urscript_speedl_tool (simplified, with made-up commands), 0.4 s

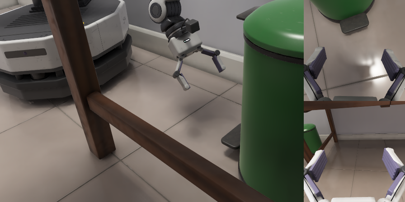R -824 -62 585, 74 7 -67, -67 4 -74, 96. L 89 388 678, 39 74 -55, -90 18 -40, 96. Camera 544, -7 54 84, 99 13 0

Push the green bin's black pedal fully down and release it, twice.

right: speedl(in_tool([0.000, 0.000, 0.000, 0.00, 0.00, 0.00]), a=5)
right: rq_move(0)
left: speedl(in_tool([-0.002, 0.000, -0.001, 0.00, 0.00, 0.00]), a=5)
left: rq_move(1)
